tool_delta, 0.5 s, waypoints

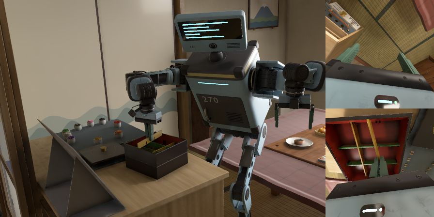R -86 488 1331, 1 100 1, -84 0 54, 3. L 488 425 1207, 0 100 -1, 93 0 -38, 110. Base. Camera 613, -2 26 97, 100 6 0

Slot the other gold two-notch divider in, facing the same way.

R500501524500501520497 L500500500 B500500500
